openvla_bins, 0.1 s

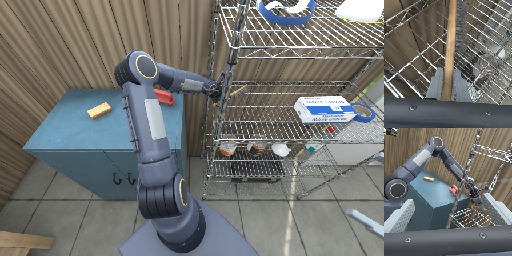R 315 102 279, -74 -48 47, 62 -76 19, 110. L 181 -158 847, 55 9 83, 63 61 -48, 14. Camera 647, 0 -62 -78

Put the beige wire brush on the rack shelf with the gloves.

128 128 128 128 128 128 255 128 128 128 128 128 128 0
